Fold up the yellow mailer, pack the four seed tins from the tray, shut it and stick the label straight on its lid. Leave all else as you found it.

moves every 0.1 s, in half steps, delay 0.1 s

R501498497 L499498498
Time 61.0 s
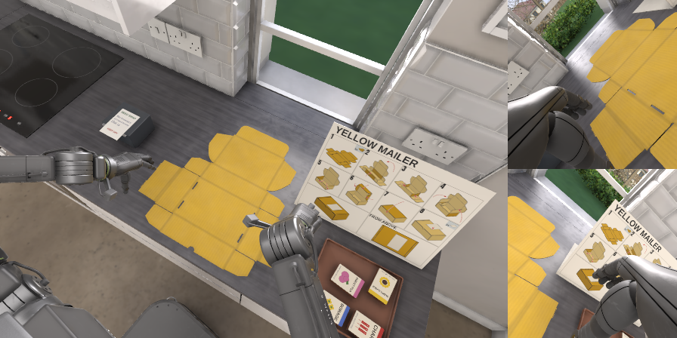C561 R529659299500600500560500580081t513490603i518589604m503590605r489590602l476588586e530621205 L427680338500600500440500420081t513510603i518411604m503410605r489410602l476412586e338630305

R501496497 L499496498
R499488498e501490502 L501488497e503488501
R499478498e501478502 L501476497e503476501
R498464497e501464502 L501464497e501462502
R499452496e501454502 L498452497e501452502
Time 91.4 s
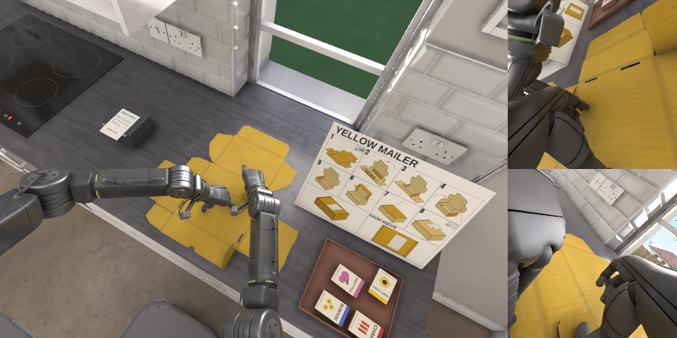C561 R503709351493595530479469593032t512508591i513570591m505537563r492534555l482533550e507665244 L482712329499600500400499491063t513511602i513409603m505463563r492466556l483468551e388655315

R500502500t500500499
Rt500500499
hold
Lt500495501
Rt501500499
R499502503
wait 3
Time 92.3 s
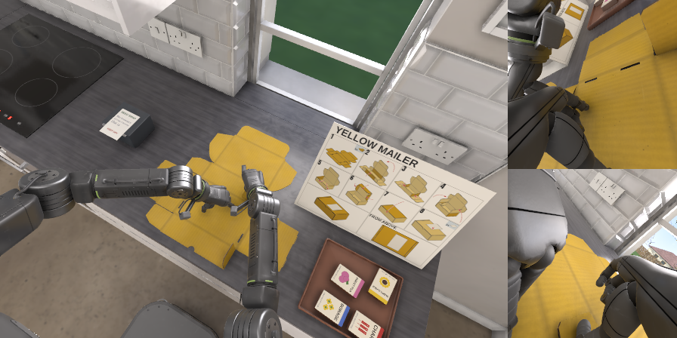C561 R503709352493595530479469593031t513510591i513570591m505537563r492534555l482533550e507665245 L482712329499600500400499491063t513511602i513409603m505463563r492466556l483468551e388655315

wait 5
Rt501498500
Li501500499
hold
hold
R524466484502498499500t500500499
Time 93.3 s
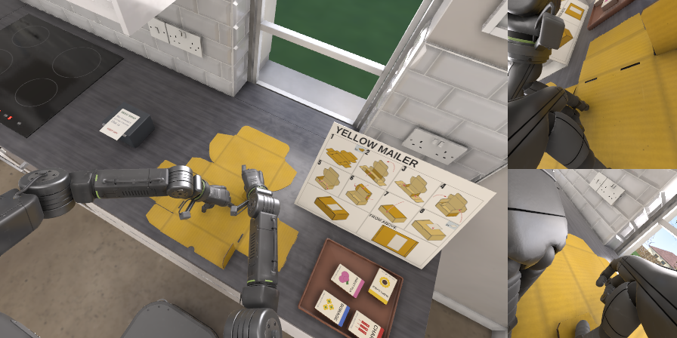C561 R503709352493595530479469593032t513508591i513570591m505537563r492534555l482533550e507664245 L482712329499600500400499491063t513511602i513409603m505463563r492466556l483468551e388655315

R549432468
R571418444500496500500 Li501500500
R580428427496494502500 Lt500494501
R580450407493492499500t499500500
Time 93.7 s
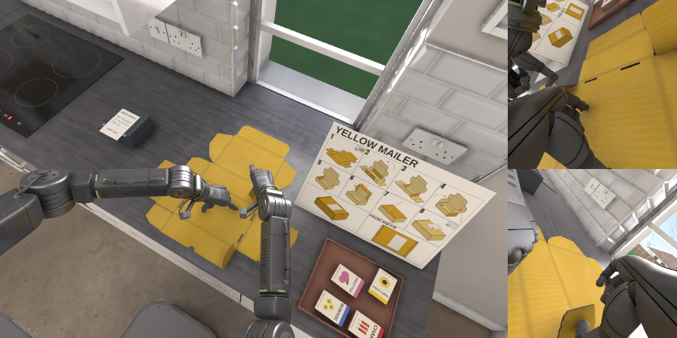C561 R512698344493595530478469592031t513509591i513570591m505537563r492534555l482533550e516663236 L482712329499600500400499491063t513511602i513409603m505463563r492466556l483468551e388655315

R577470395490490498500
R573492386488490497500
R571508383488492497500
R569522384488492497500
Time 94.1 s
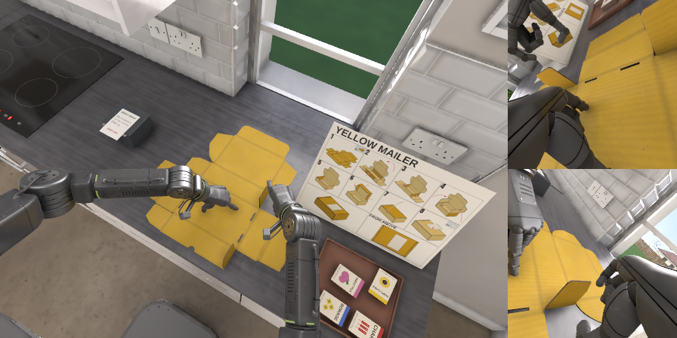C561 R525695325493597524472475593031t512509591i513570591m505537563r492534555l482533550e526661221 L482712329499600500400499491063t513511602i513409603m505463563r492466556l483468551e388655315

R568530386488492497500
R562548396488492497500
R552564414488494499500
R533574443491498500500 Li502501500
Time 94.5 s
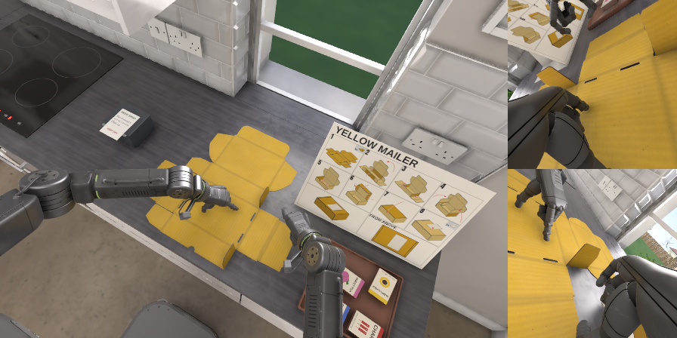C561 R535702307494598518468481593031t512509591i513570591m505537563r492534555l482533550e531660207 L483712329499600500400499491063t513511602i512409603m505463563r492466556l483468551e388655315

R517572470 Li502501500
R503560492497500499500 Li502501500
R493546503
R486526509
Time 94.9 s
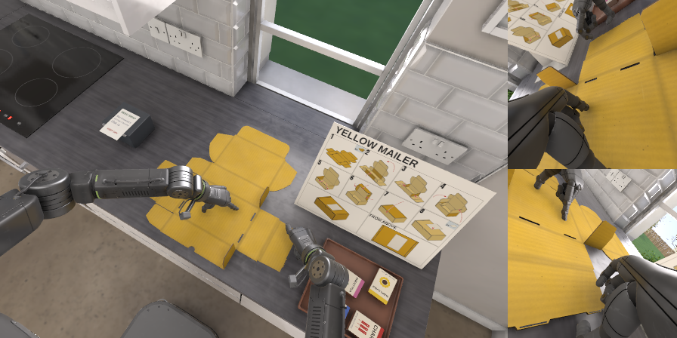C561 R537712304494599516468483593031t512509591i513570591m505537563r492534555l482533550e528663206 L483712329499600500400499491063t513511602i513409603m505463563r492466556l483468551e388655315

R485512509
R482506509
R481504511
Rt502500500
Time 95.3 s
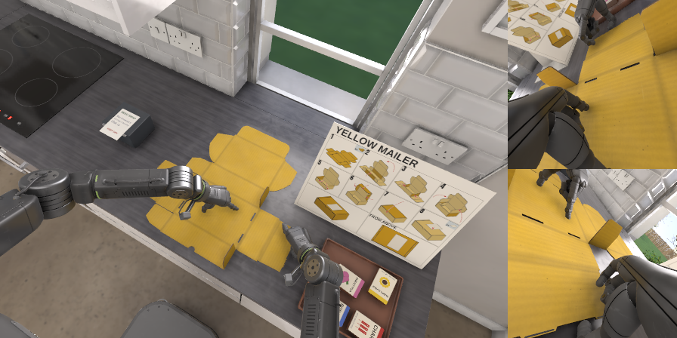C561 R535713305495599516468484593031t511509591i513570591m505537563r492534555l482533550e528663207 L483711329499600500400499491063t513511602i513409603m505463563r492466556l483468551e388655315

R490502507
R492496506t504501500 Li502500500
R492490506t505501500
R490480507
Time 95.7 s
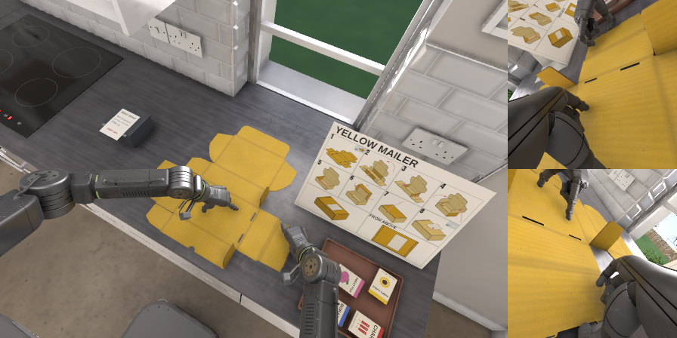C561 R534713305495599515468484593033t510508591i513570591m505537563r492534555l482533550e528663207 L483712329499600500400499491063t513512602i513409603m505463563r492466556l483468551e388655315

R488472508t506502499
R484464508503500501500t507502499
R481460511508500503500t508503499
R476458514511500506500t508503498 Lt501493502
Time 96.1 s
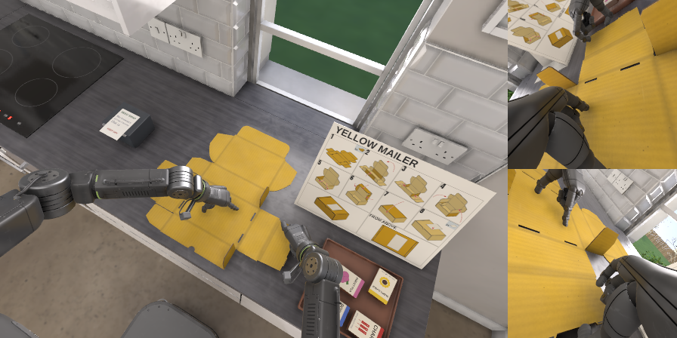C561 R534707305495598517467482593033t509507592i513570591m505537563r492534555l482533550e529662206 L483712329499600500400499491063t513512602i513409603m505463563r492466556l483468551e388655315

R470460516511502506500t509504498e505496491
R466466518511502506500e503498492
R468472517511502506500t509504498
R490484507506500504500
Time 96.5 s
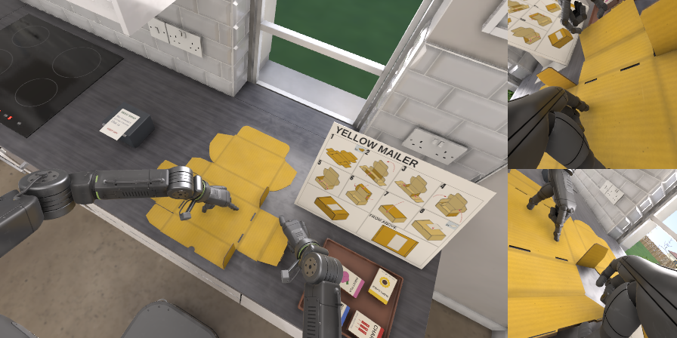C561 R530700307492597523468476592031t511510591i513570591m505537563r492534555l482533550e530661205 L483712329499600500400499491063t512512602i512410603m505463563r492466556l483468551e388655315

R518500491501500502500t509502498 Li503499499
R540534481493500499500t507500499
R546562476489502496500t502498500 Lt501494501i502499499
R532576483487502495500t495497501
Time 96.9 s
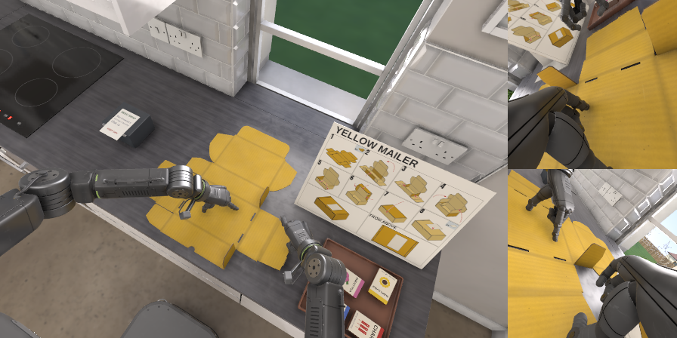C561 R535704305492597521468478592028t520512590i513570591m505537563r492534555l482533550e530661204 L483711329499600500400499491063t514511602i514409603m505463563r492466556l483468551e388655315

R509572496487500495500t494497501
R485550509t495498500
R469522519 Lt501495501
R470488516
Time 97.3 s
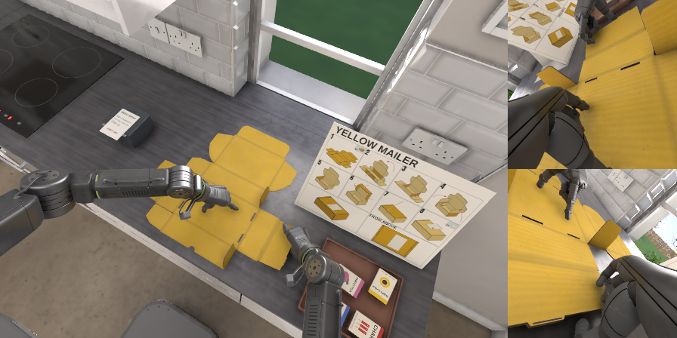C561 R534713305494599516467483593031t513510591i513570591m505537563r492534555l482533550e528663207 L483711329499600500400499491063t513511602i513409603m505463563r492466556l483468551e388655315

R477464513 Li501500499
R480438514
R472424515503500501500
R459418521508500503500
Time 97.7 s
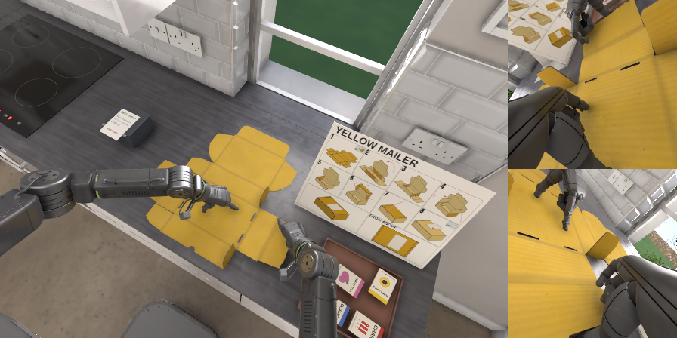C561 R531705307494599516467483593031t513509591i513570591m505537563r492534555l482533550e530661207 L483712329499600500400499491063t513511602i513409603m505463563r492466556l483468551e388655315

R449418528513500505500
R438424533514500507500
R431430537516500506500
R429446538514500507500
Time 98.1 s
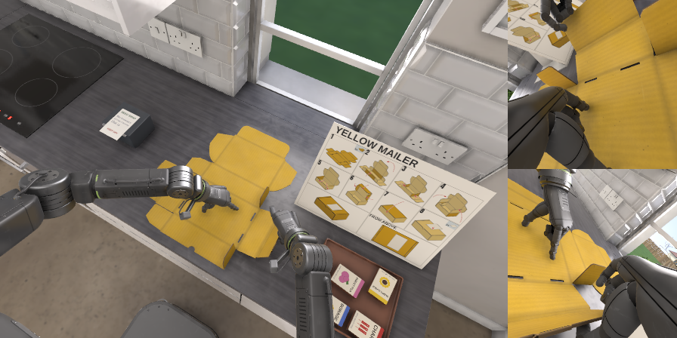C561 R521692312492597523468475592031t512509591i513570591m505537563r492534555l482533550e530661208 L483712329499600500400499491063t513511602i513409603m505463563r492466556l483468551e388655315

R435462535513500505500
R446474530
R456474525505500502500t501500500
R478464515
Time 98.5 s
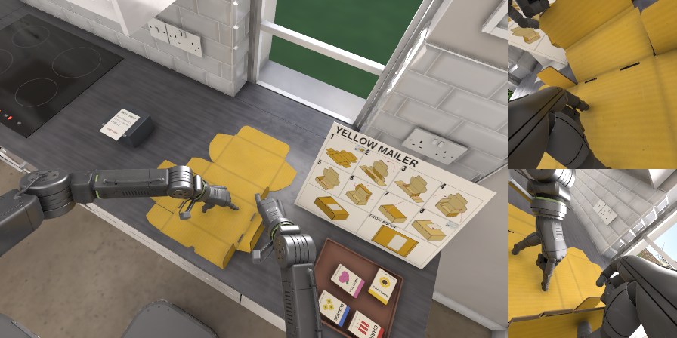C561 R511685317490595529469470590032t511508591i513570591m505537563r492534555l482533550e528662212 L483712329499600500400499491063t513511602i513409603m505463563r492466556l483468551e388655315

R497450504
R508434498t502501500
R507428497497500499500
R504446500
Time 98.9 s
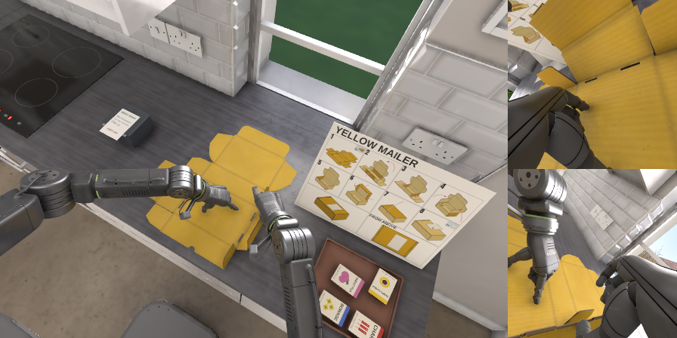C561 R511675318490595529469469590031t513509591i513570591m505537563r492534555l482533550e530659214 L483712329499600500400499491063t513511602i513409603m505463563r492466556l483468551e388655315

Li501500500
Rt499500500
hold
hold
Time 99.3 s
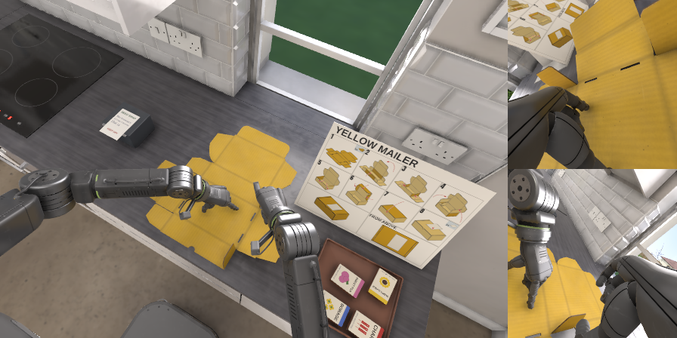C561 R512672318490595528468470590031t513509591i513570591m505537563r492534555l482533550e531658215 L483712329499600500400499491063t513511602i513409603m505463563r492466556l483468551e388655315

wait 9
Li501501500
Li501501500
Rt500498501i500502503 L495520498t500493503i500503501
Rt500493507i500508509 L495492498t500488500i500509502e492492506
R495502503t500490512i499513513 L490462502t500482494i500513497
R468506517493500499500t499484511i500514509 L463452524500496496500t500483490i501514496
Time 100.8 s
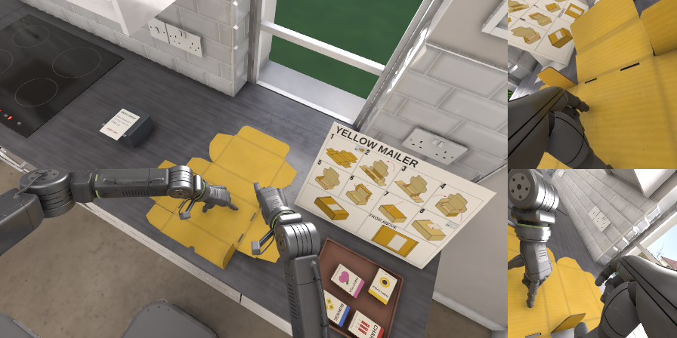C561 R512672318490595528469470590042t513503598i512579601m505537563r492534555l482533550e531658215 L482710329499600499400499491049t513501602i512417605m505463563r492466556l483468551e387654316

R433514531487496495500t500488506i500509503 L432456552501492493500t499490488i500511489l500499499
R407522542481494493500t501492501i501504500 L408474577501488493500t500497493i500505491
R396532547481492491500t501497499 L405488593502486490500t500498497i500503494
R400548545478490491500 L418496607502484490500t500497500i500503500m500500499
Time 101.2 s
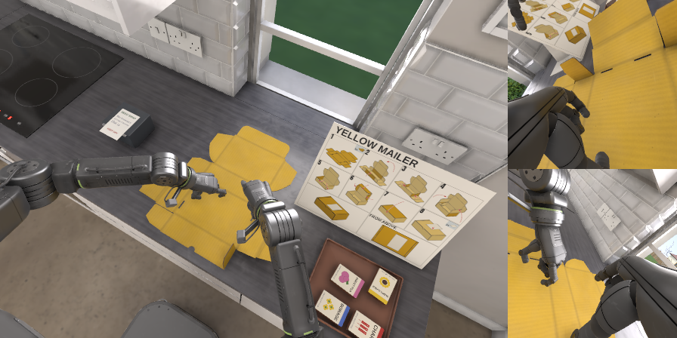C561 R499676324492598519465480591059t513490603i513588604m505537563r492534555l482533550e526659225 L470704340503600500401503485033t513491591i513429594m505463563r492466555l482467550e375651318

R407562537478490491500 L435500617502484490500t500488498i501512498m500500497r500500498l500500499
R415572531478488491500 L448502624504482489500t500499500i500501500m500500499r499500500l500500501
R422580523480486490500 L457502624503482488500t500503500i500498497m500500501r500500501l500500501
R437590516482488491500 L461504615504482489500r500500501
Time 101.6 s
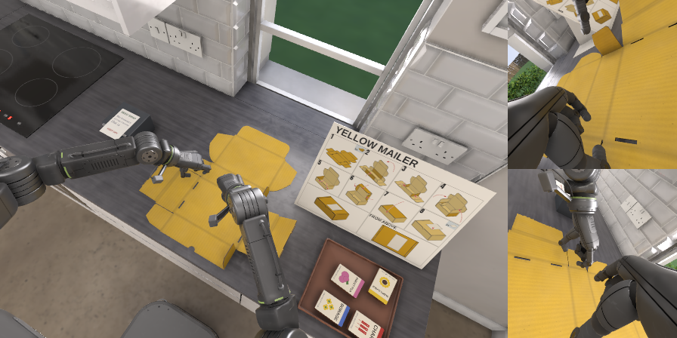C561 R485688330497600505458494591060t513490603i513587604m505537563r492534555l482533550e517661237 L460705361509600502403510476027t513488591i513433593m505463562r491466555l482467550e371649318

R451600510488492493500 L468506601504484489500
R473602504494496496500 L476510575503488492500
R488598499 L484516550504492494500
R496578497 L492526526
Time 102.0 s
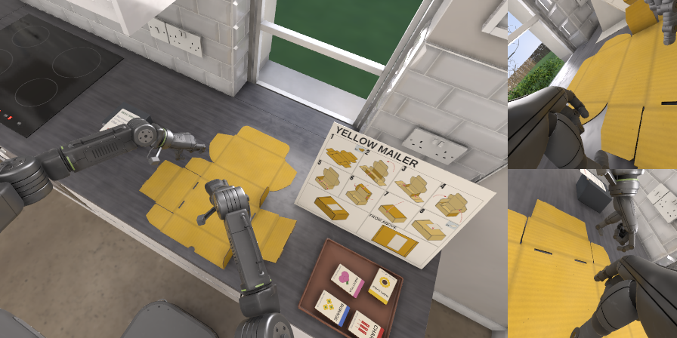C561 R479704332500600499455501589060t513490603i513587604m505537563r492534555l482533550e511665240 L456706376515599504406515469031t513490591i513431591m505463563r492466556l482467550e375650318

R500560496 L498532510
R499542498 L500526500
R498532496
R500528496i500502499
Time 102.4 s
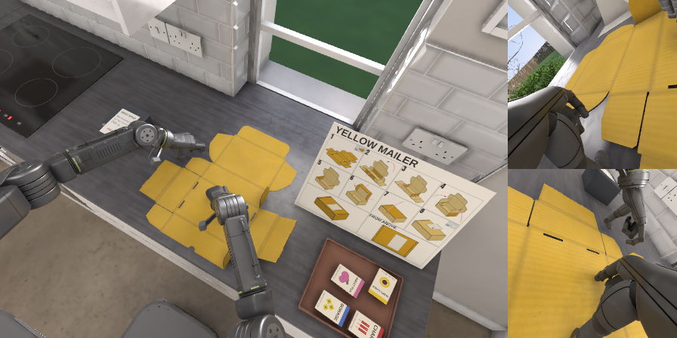C561 R478711332500600501455499589061t513488602i512588604m505537563r492534555l482533550e509667240 L455711377515599505407516468031t513490591i513431591m505463563r492466556l482467550e378652317

Rt500501501
Rt501502501
hold
Ri502503499
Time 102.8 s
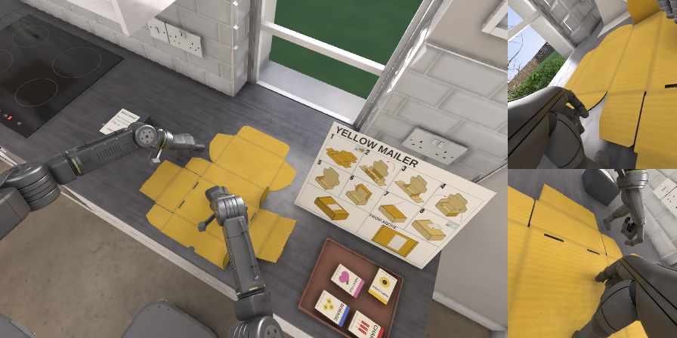C561 R478711332500600501455499589062t512487602i512587604m505537563r492534555l482533550e508667240 L455711377515599505407516468031t513490591i513431591m505463563r492466556l482467550e379652317

Rt502504501
Rt502505501
Ri502504499
L504502503
Ri502504499 L504502505
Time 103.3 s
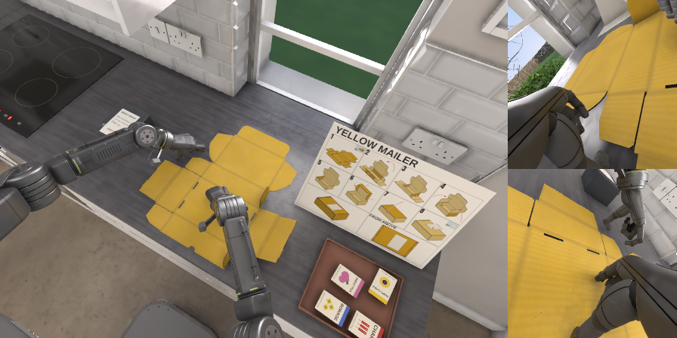C561 R478712332499600501455499589061t513489602i512589604m505537563r492534555l482533550e508667240 L455711377515599505407516468031t513490591i513431591m505463563r492466556l482467550e379652317

Rt501501500
Rt500498499
Rt500497499i502502499
hold
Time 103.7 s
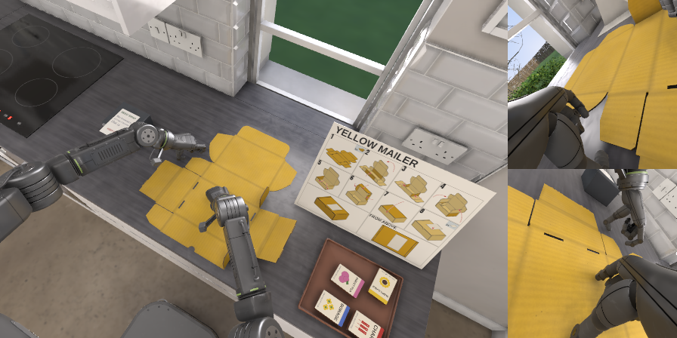C561 R478712332499600502455498589062t513488601i513589604m505537563r492534555l482533550e508667240 L456711377515599505407516468031t513490591i513431591m505463563r492466556l482467550e380652317

hold
L503512496501498502500
L506520493
L511520490
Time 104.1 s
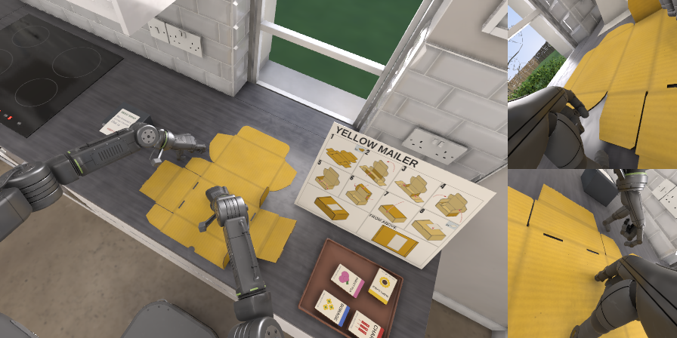C561 R478712332499600502455498589062t513487601i513588604m505537563r492534555l482533550e508667240 L456712377515599505407516468031t513490591i513431591m505463563r492466556l482467550e380653317

L515512491
L520504491
Ri503504498 L520504491t500501500
L514502493
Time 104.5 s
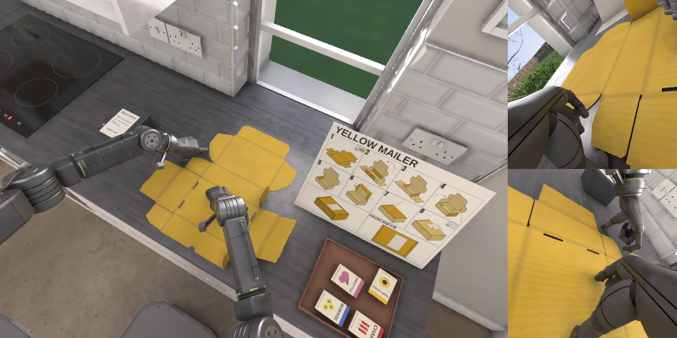C561 R478712332499600502455498589062t512488601i512588604m505537563r492534555l482533550e508667240 L459713376514599506407515467032t511491591i513431591m505463563r492466556l482467550e381653317

L509500496e502494504
Ri503505498 L508496498e498492505
L506488499t504499500
L508480498t505498499
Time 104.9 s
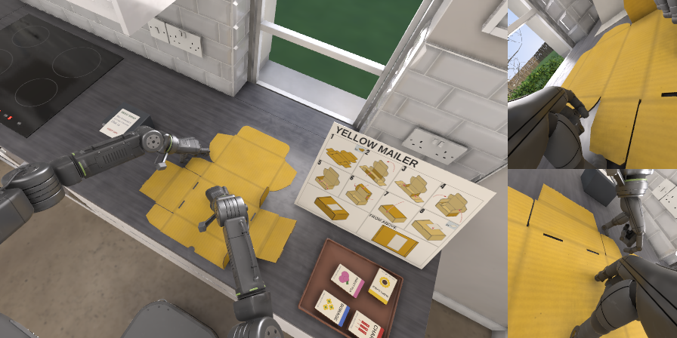C561 R478712332499600502455498589062t512487601i513588604m505537563r492534555l482533550e508667240 L459713375514599506407515467034t509493592i513431591m505463563r492466556l482467550e381652317

L509472496
L514466493500500496500t506497499
L520460491500500491500t506497498
Ri503506497 L525458488503500488500t507497498
